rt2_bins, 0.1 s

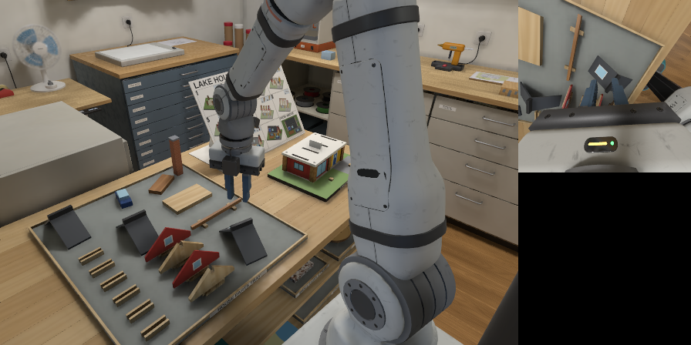R 462 -61 127, 0 -1 -100, -86 -51 0, 26. Base. Camera -56 345 585, 63 -57 -52, -67 -74 1

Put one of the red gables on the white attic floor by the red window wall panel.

0 124 147 127 128 129 114 187 128 128 128
